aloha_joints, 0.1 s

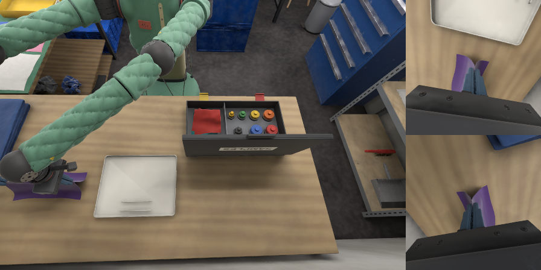R joints 96 46 -88 66 91 -97 -70, 961 -483 99, 0 0 -100, -100 0 0, 2. L joints 105 -13 -115 37 122 -85 -45, 961 -251 97, 0 0 -100, 100 0 0, 2. Torso joints 440. Base. Camera 1109 208 825, -42 5 -91, 2 100 4
[1.841, -0.228, -2.010, 0.642, 2.125, -1.490, -0.783, 0.02, 1.682, 0.808, -1.542, 1.144, 1.589, -1.687, -1.227, 0.02, 0.440, 0.000, 0.000, 0.000]

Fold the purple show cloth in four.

[1.897, -0.206, -2.014, 0.694, 2.159, -1.504, -0.755, 0.00, 1.727, 0.815, -1.548, 1.168, 1.608, -1.724, -1.216, 0.00, 0.440, 0.000, 0.000, 0.000]
